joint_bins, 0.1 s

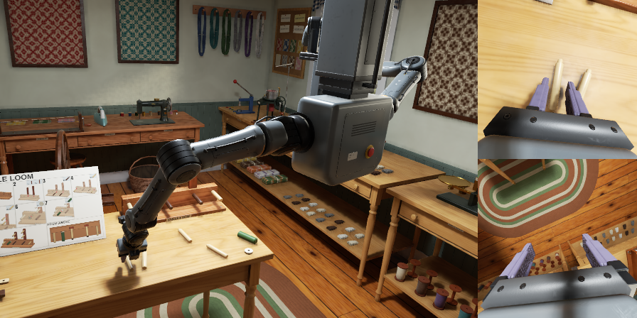R joints 7 123 -5 111 -70 32 -131, 383 -508 430, 14 5 -99, 91 -41 10, 94. L joints 54 87 -108 87 -1 7 -98, 397 597 39, 56 -11 -82, -19 -98 1, 34. Torso joints 737. Base. Camera -722 1050 836, 72 -61 -33, -63 -78 6

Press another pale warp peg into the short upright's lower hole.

128 128 128 128 128 128 128 255 127 124 128 124 129 128 129 93 128 128 128 128
